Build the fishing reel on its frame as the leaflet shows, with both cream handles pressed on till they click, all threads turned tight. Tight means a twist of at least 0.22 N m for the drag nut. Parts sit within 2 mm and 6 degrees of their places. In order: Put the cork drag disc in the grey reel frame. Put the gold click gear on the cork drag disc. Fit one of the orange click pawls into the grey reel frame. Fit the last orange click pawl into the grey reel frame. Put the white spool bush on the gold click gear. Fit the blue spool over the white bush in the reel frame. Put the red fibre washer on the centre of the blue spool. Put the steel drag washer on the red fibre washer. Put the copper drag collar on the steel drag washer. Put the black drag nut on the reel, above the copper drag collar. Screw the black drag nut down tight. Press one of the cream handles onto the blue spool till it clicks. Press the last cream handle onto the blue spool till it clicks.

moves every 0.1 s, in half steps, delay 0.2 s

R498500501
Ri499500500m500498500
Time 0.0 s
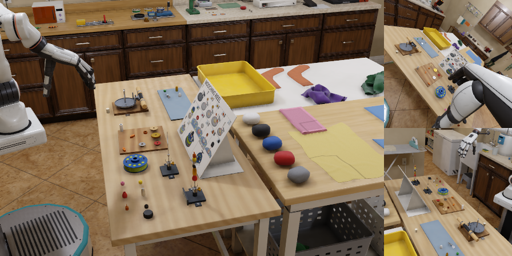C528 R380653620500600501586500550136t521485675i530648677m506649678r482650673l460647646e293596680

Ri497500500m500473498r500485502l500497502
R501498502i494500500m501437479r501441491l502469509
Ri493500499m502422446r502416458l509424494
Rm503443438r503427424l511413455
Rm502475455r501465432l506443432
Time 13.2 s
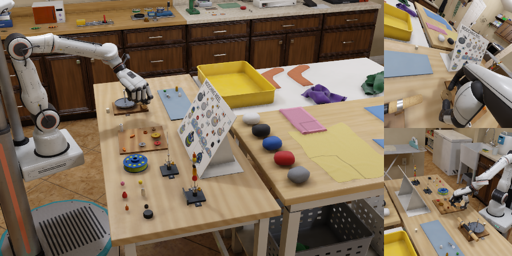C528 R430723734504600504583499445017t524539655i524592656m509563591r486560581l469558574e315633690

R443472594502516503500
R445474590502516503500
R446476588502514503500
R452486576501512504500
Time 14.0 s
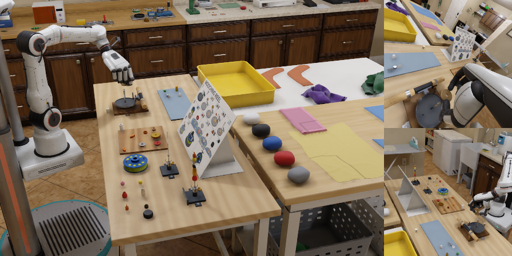C528 R409714768504600502570499428017t524539655i524592656m509563591r486560581l469558574e327633700

R500516500501502502500
R500510500
hold
R500500497
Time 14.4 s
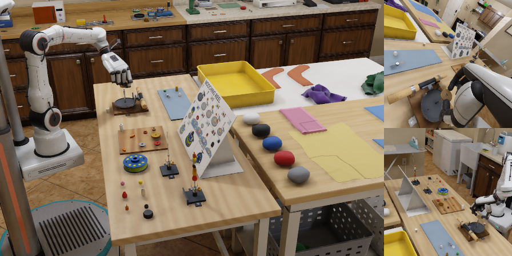C528 R408718770503600503568500427017t524539655i524592656m509563591r486560581l469558574e328633702

hold
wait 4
R499498496
hold
hold
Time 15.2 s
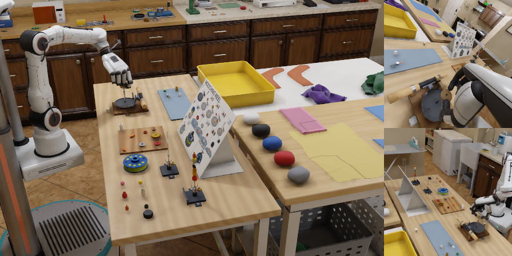C528 R408719770503600503568500427017t524539655i524592656m509563591r486560581l469558574e327633702

hold
R499506498
R496512498
R498514497
R502510496
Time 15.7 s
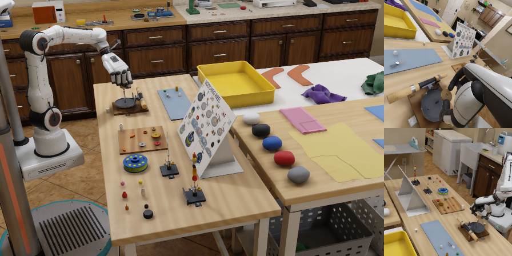C528 R408720769503600503568500427017t524539655i524592656m509563591r486560581l469558574e327633702

R502508496
R500510497
R499520498
R499530498
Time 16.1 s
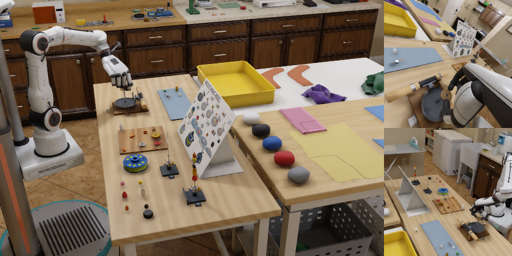C528 R408722769503600503568500427017t524539655i524592656m509563591r486560581l469558574e328633702

R499534498
R499534498
R499534498
R500534500
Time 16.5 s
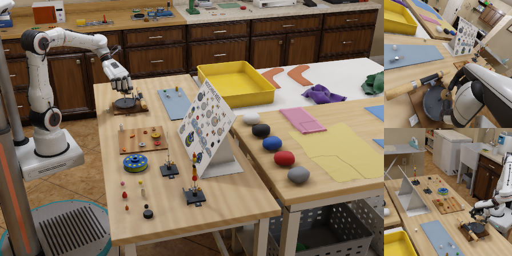C528 R407729769503600503568500427017t524539655i524592656m509563591r486560581l469558574e329633704

R500534497
R500532497
R499526498
R499520498
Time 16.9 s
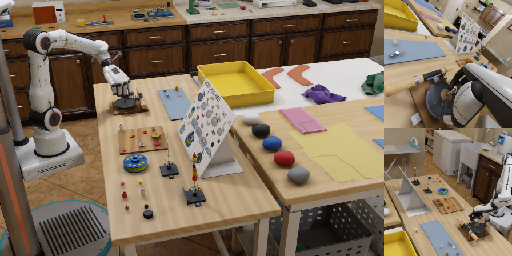C528 R407737769503600503568500427017t524539655i524592656m509563591r486560581l469558574e330633706

R500514497
R500508497
R500504500
hold
